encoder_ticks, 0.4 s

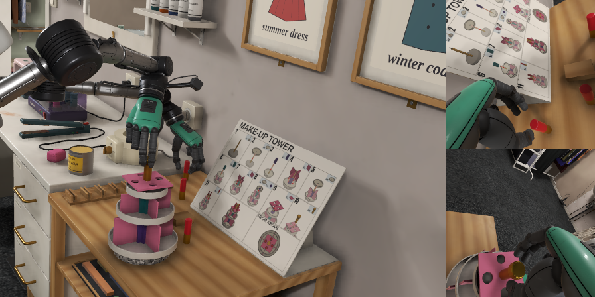R joints 142 6 -129 75 -53 110 -19, 517 -108 988, 0 1 -100, -42 -91 0, 36, tips 15 21 124, 24 72 126, 6 72 125, -10 40 66, -21 39 60. L joints 96 31 -83 52 102 -57 -33, 714 171 845, 0 0 -100, -67 74 0, 29, tips 15 -25 125, 24 -69 125, 6 -69 125, -10 -40 66, -22 -39 60. Torso joints 168. Base. Camera 171 -1254 1432, 40 86 -32, 92 -38 11
3661,2122,575,2896,1443,3301,1835,36,15,21,124,24,72,126,6,72,125,-10,40,66,-21,39,60,3138,2400,1108,2637,3211,1401,1672,29,15,-25,125,24,-69,125,6,-69,125,-10,-40,66,-22,-39,60,168,0,0,2048

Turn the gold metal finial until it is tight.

3724,2211,624,3119,1226,3167,1560,36,16,20,125,24,72,126,6,72,125,-10,40,66,-21,39,60,3137,2399,1108,2635,3212,1401,1671,30,15,-24,125,24,-69,125,6,-69,125,-10,-40,66,-21,-39,60,168,0,0,2048
